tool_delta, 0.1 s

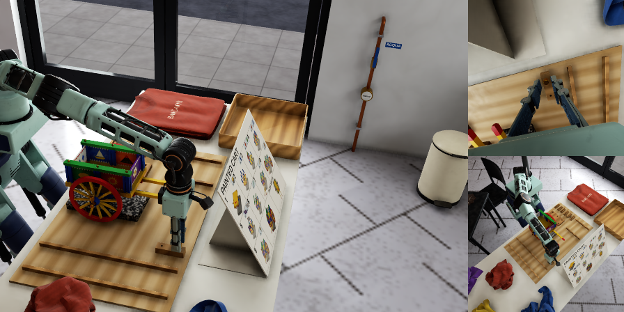R -81 1011 1045, 0 100 0, -20 0 -98, 26. Base. Camera 1070, 4 57 82, 100 -7 0

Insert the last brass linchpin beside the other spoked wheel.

R499500501500500500474 B500500500
